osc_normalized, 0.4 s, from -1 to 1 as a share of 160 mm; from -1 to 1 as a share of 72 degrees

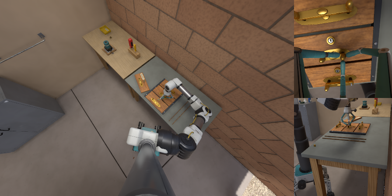R 499 -112 28, 0 -1 -100, -96 -29 0, 22, tips 0 -17 167, 15 9 168, -15 8 167. Base. Camera 33 4 1125, 35 8 -93, 21 -98 0

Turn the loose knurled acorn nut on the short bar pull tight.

[0.000, 0.000, 0.000, 0.008, 0.001, 0.718, 0.76, 0.000, 0.000, 0.000, 0.000, 0.000, 0.000, 0.000, 0.000, 0.000, 0.000, 0.000, 0.000]
